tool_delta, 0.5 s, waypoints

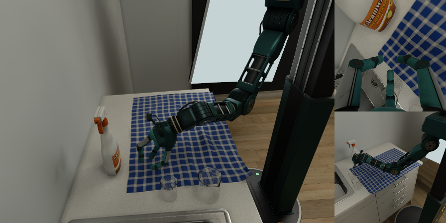R -94 599 590, -50 86 -9, 84 51 18, 37, tips 0 -27 152, 23 13 152, -23 13 152. Camera 688, -3 56 83, 100 5 0

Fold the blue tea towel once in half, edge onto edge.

R485462582501499501501t500500500i500501500m500500500
